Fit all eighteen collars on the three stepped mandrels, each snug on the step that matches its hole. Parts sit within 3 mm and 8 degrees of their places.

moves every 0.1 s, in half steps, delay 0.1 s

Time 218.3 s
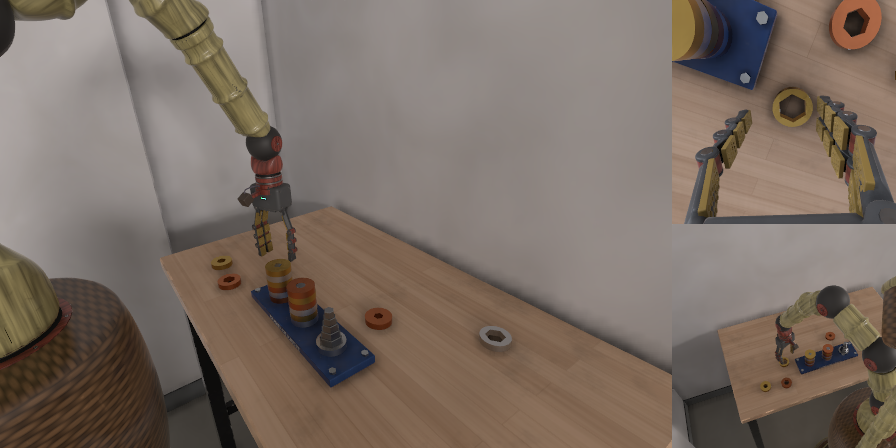C524 R457617471500600499416501554076e421464418

R495514505
R500506500
hold
R500498498
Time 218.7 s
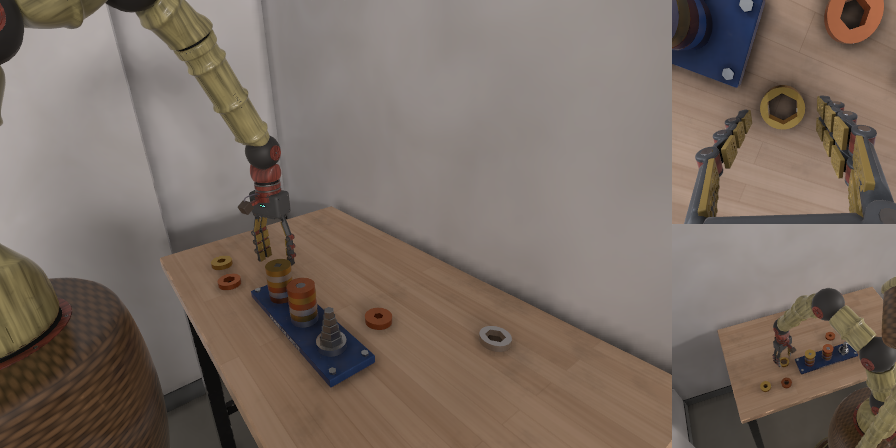C524 R456621474500600500415500553076e422467421

hold
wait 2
R503496496
R503496494
hold
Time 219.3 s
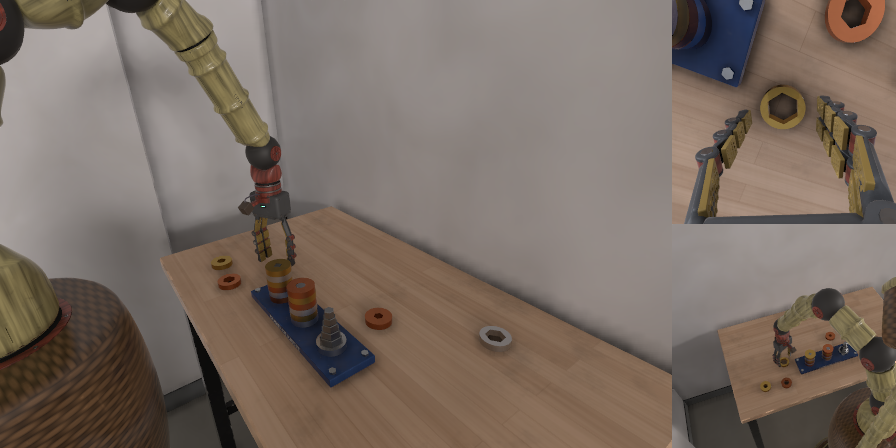C524 R456621474500600500415500553076e422467421

hold
hold
R501514496
R501530496500500500464
R499532496
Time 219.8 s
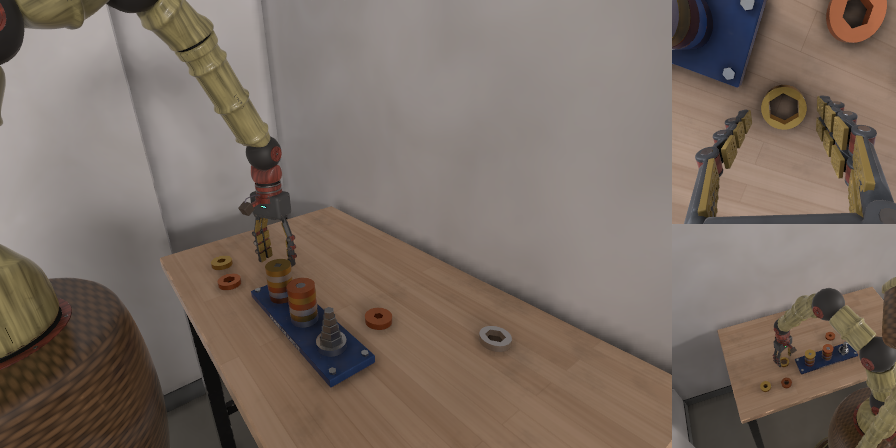C524 R456622474500600500415500553076e422468421

R500518498
R500506498
hold
hold
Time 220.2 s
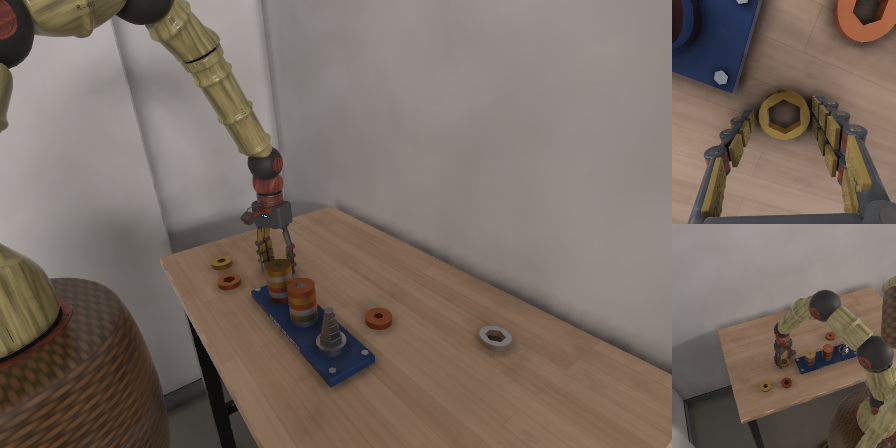C524 R456628474500600500415500553062e424472423

hold
R501474494
R503448492
R506422485
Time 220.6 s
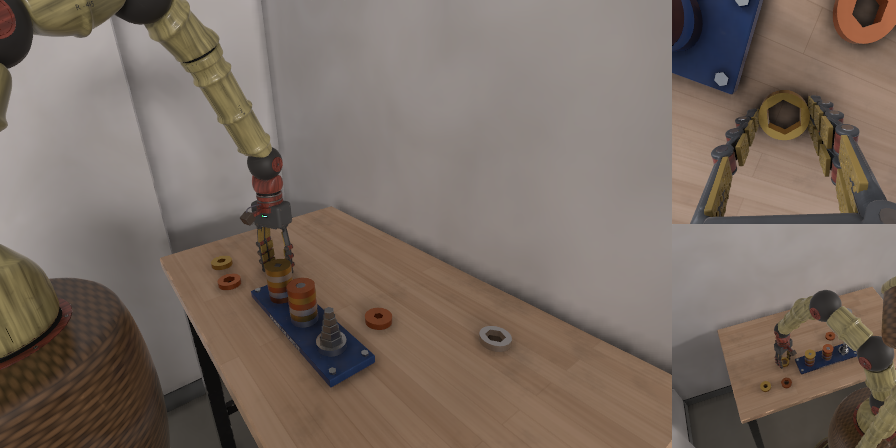C524 R456626473500600500415500553057e423471422

R510412469
R521410454500504500500
R529416437498510500500
R533428422498512500500
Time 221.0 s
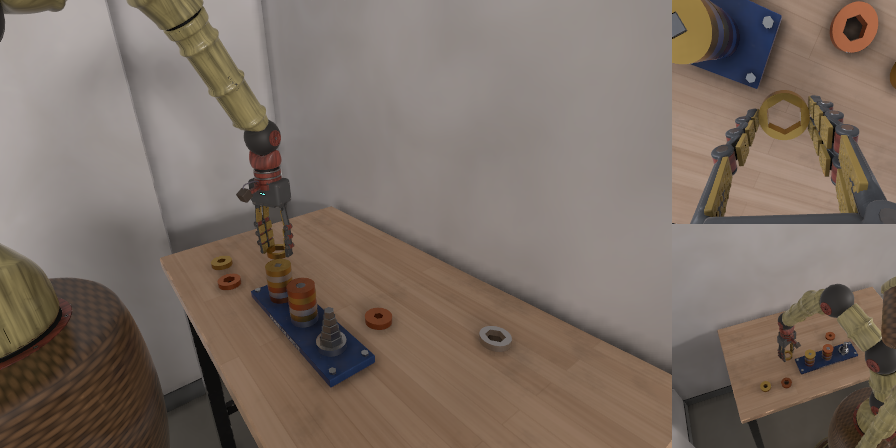C524 R459609468500600501416500554056e420458412

R539440413498514500500
R542454405498516502500
R544466401498518502500
R545476399498518500500
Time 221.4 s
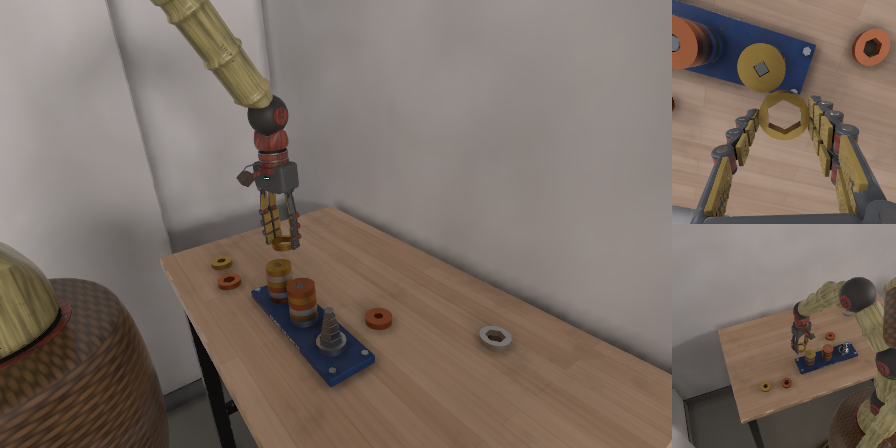C524 R467596450500600501422500562056e419449398

R545484397498518498500
R543490395498518500500
R543496395498518500500
R545502397498518500500
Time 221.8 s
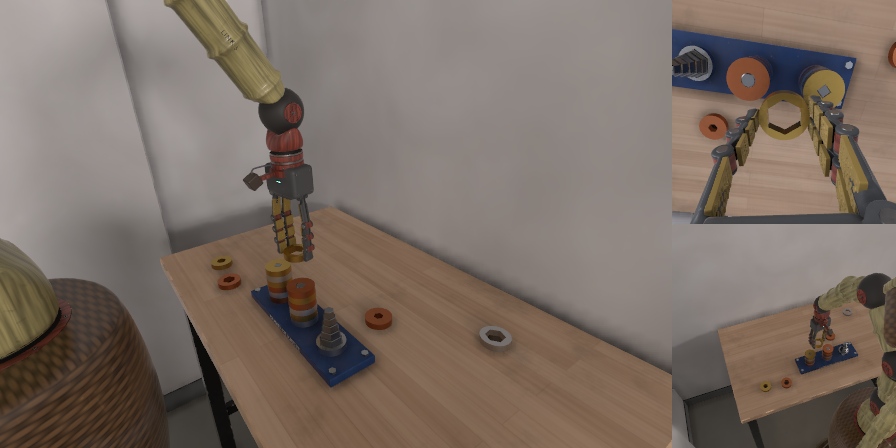C524 R476593428500600501431499572056e422445386

R545506399498518500500
R542510405498514498500
R537514412498512498500
R529516427498510500500
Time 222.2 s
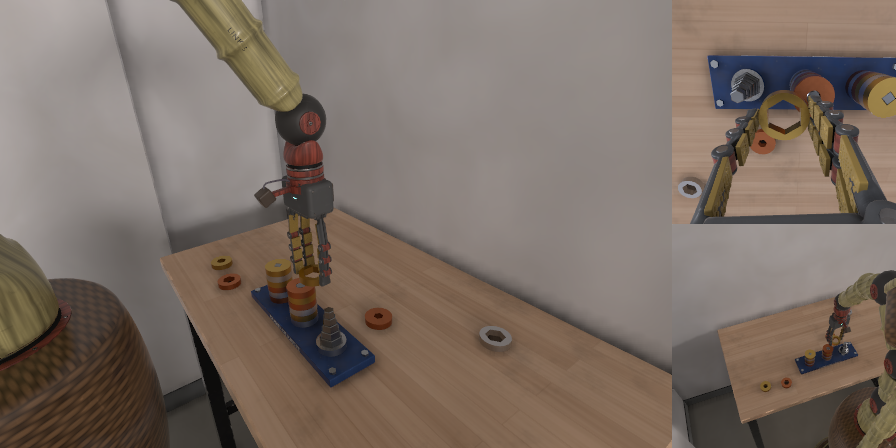C524 R486595407500600501440499580056e426445377

R522516447498506500500
R513512467
R504508484498502498500
R501502494
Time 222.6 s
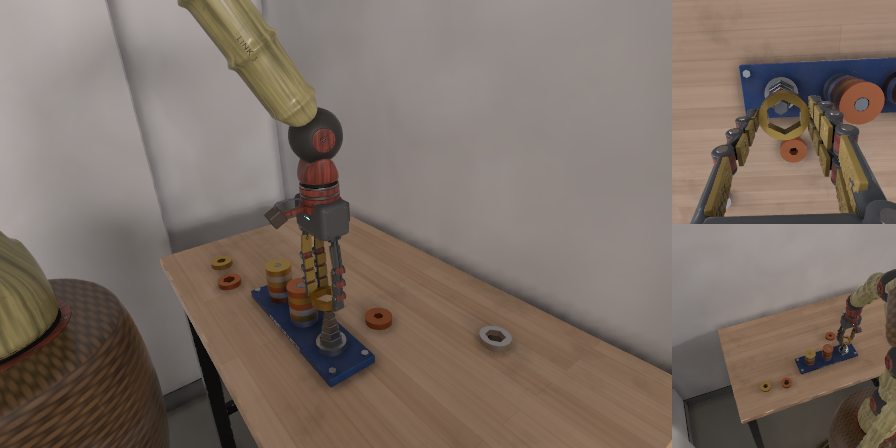C524 R492599395499600500444499583056e431447373

hold
hold
hold
hold
R496496501
